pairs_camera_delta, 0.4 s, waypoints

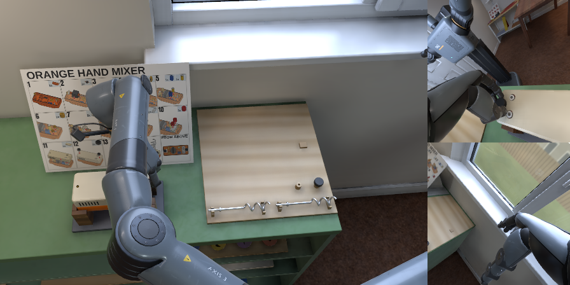R 500 -156 837, -4 54 84, -40 -78 48, 96, tips 17 -13 122, 29 106 123, 6 107 125, -18 107 121. L -173 88 952, -4 53 84, -69 -62 37, 16, tips 17 -30 123, 25 -63 125, 6 -62 124, -14 -42 57. Camera 1011, 4 -53 -84

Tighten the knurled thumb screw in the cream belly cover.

R: position x=+0 y=+0 z=+1 rotation rx=+0.1 ry=-0.1 rz=-0.3 thumb thumb_x=+0 thumb_y=+0 thumb_z=+0 index index_x=+0 index_y=+0 index_z=+0 | L: position x=+0 y=+0 z=+0 rotation rx=+0.0 ry=-0.2 rz=+0.1 thumb thumb_x=+0 thumb_y=+1 thumb_z=+0 index index_x=+0 index_y=-1 index_z=+0 middle middle_x=+0 middle_y=-1 middle_z=+1 ring ring_x=+0 ring_y=+1 ring_z=+0
